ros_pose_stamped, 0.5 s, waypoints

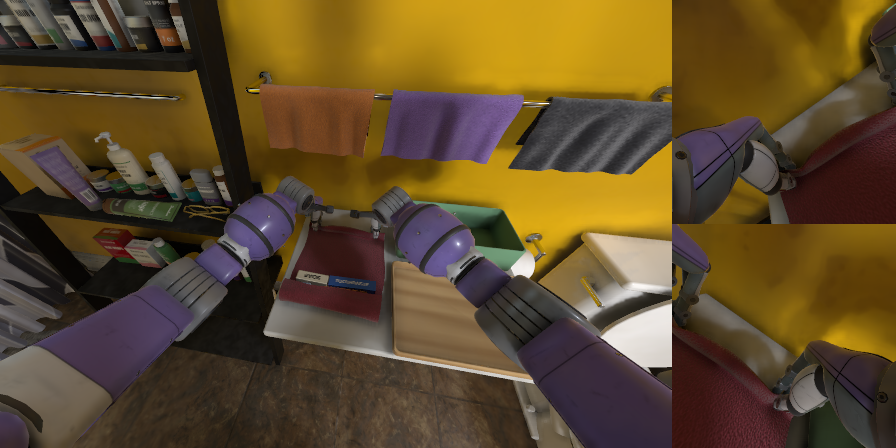R 669 -33 21, 0 0 -100, 100 0 0, 0, tips 15 36 125, 24 50 126, 7 53 127, -10 41 58. L 677 159 20, 0 0 -100, -100 0 0, 3, tips 15 -32 126, 24 -50 126, 7 -50 127, -10 -41 58. Base. Head 9 45. Camera 174 13 534, 70 11 -70, 16 -99 0
right_pose: {position: {x: 0.6695, y: -0.0329, z: 0.0215}, orientation: {x: -0.707, y: -0.707, z: -0.002, w: 0.001}}
right_gripper: {position: 0.0003}
right_thumb: {thumb_x: 0.0145, thumb_y: 0.0363, thumb_z: 0.1255}
right_index: {index_x: 0.0243, index_y: 0.0505, index_z: 0.1258}
right_middle: {middle_x: 0.0066, middle_y: 0.0526, middle_z: 0.1266}
right_ring: {ring_x: -0.0101, ring_y: 0.0413, ring_z: 0.0576}
left_pose: {position: {x: 0.6775, y: 0.1588, z: 0.0203}, orientation: {x: -0.706, y: 0.708, z: 0.000, w: 0.000}}
left_gripper: {position: 0.0026}
left_thumb: {thumb_x: 0.0151, thumb_y: -0.0323, thumb_z: 0.1257}
left_index: {index_x: 0.0238, index_y: -0.0496, index_z: 0.1255}
left_middle: {middle_x: 0.0071, middle_y: -0.0502, middle_z: 0.1268}
left_ring: {ring_x: -0.0098, ring_y: -0.0406, ring_z: 0.0579}
base: {forward: 0.0000, left: 0.0000, turn_left: 0.000}
head: {pan: 0.161, tilt: 0.779}

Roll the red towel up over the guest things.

right_pose: {position: {x: 0.6607, y: -0.0332, z: 0.0435}, orientation: {x: -0.707, y: -0.707, z: -0.010, w: -0.014}}
right_gripper: {position: 0.0000}
right_thumb: {thumb_x: 0.0168, thumb_y: 0.0586, thumb_z: 0.1174}
right_index: {index_x: 0.0209, index_y: 0.0399, index_z: 0.1220}
right_middle: {middle_x: 0.0054, middle_y: 0.0418, middle_z: 0.1206}
right_ring: {ring_x: -0.0101, ring_y: 0.0423, ring_z: 0.0556}
left_pose: {position: {x: 0.6688, y: 0.1593, z: 0.0432}, orientation: {x: -0.709, y: 0.705, z: -0.013, w: 0.011}}
left_gripper: {position: 0.0000}
left_thumb: {thumb_x: 0.0171, thumb_y: -0.0561, thumb_z: 0.1179}
left_index: {index_x: 0.0205, index_y: -0.0389, index_z: 0.1212}
left_middle: {middle_x: 0.0052, middle_y: -0.0392, middle_z: 0.1210}
left_ring: {ring_x: -0.0098, ring_y: -0.0436, ring_z: 0.0553}
base: {forward: 0.0000, left: -0.0001, turn_left: 0.000}
head: {pan: 0.163, tilt: 0.779}
